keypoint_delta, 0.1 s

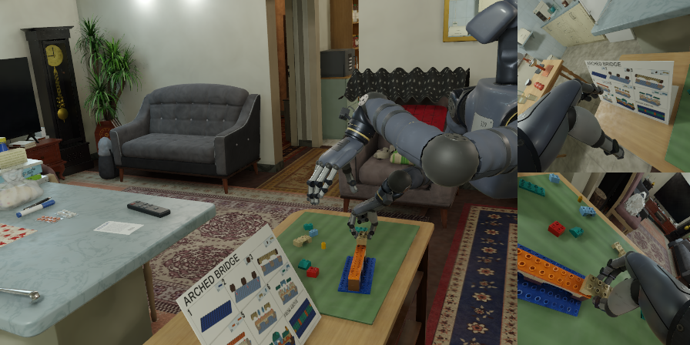R 303 693 1516, -4 100 2, -92 -5 40, 26, tips 15 26 124, 24 66 125, 6 67 125, -10 42 56, -22 42 51. L 153 398 1117, 0 100 0, 93 0 38, 96, tips 15 12 123, 21 -106 124, 4 -106 125, -13 -107 122, -28 -104 102. Base. Camera 792, -2 29 96, 100 6 0

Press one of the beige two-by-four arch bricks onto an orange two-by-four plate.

R488505481485499506510501489t503532488i497484495m500485494r500500500l500500500 L500500500500500500500500500 B500500500
